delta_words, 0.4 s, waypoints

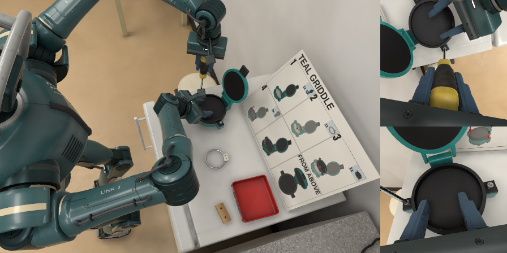R 87 834 478, 62 69 38, 52 0 -85, 46. L 74 696 551, 1 100 -1, -98 1 19, 29. Base. Camera 1743, 4 90 43, 100 -4 0

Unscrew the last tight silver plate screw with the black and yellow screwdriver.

R down 10 near 1 tipnear 1 tipleft 1 L up 4 ccw 7 close 28 B500500500
